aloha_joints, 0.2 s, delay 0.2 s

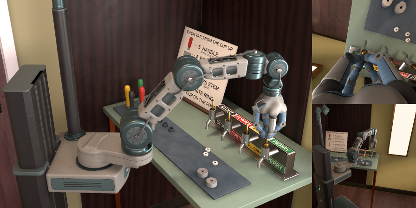R joints 16 -23 34 60 0 86 -87, 681 11 181, 0 0 -100, -7 100 0, 3, tips 0 -9 158, 10 0 158, 0 13 158, -11 0 157. Torso joints 559. Base. Camera 382 -1356 1011, -6 88 -46, 100 6 -2
[0.275, -0.396, 0.595, 1.051, 0.005, 1.496, -1.523, 0.02, 0.000, -0.009, 0.158, 0.010, 0.000, 0.158, 0.000, 0.013, 0.158, -0.011, 0.000, 0.157, 0.559, 0.000, 0.000, 0.000]

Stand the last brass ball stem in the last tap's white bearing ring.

[0.283, -0.406, 0.596, 1.084, 0.002, 1.462, -1.517, 0.00, 0.000, 0.000, 0.153, -0.003, 0.003, 0.151, 0.001, -0.004, 0.149, -0.001, 0.003, 0.151, 0.559, 0.000, 0.000, 0.000]
